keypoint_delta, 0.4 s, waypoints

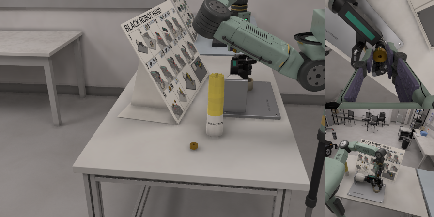R 293 412 1455, -1 100 1, -59 -1 81, 24. Base. Camera 609, -1 43 90, 100 2 0

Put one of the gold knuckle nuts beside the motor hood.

R498505502487499517515500478 B500500500
